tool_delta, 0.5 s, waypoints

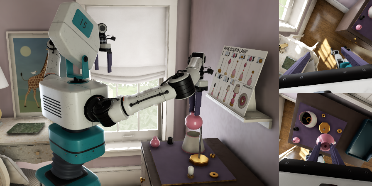R 269 392 1173, -1 100 -1, 33 0 -94, 37. L -238 248 1612, 0 100 0, 70 0 -72, 128. Base. Camera 1544, 0 25 97, 100 0 0

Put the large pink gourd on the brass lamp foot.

R555482488500501508463 L500500500500500500500 B500500500
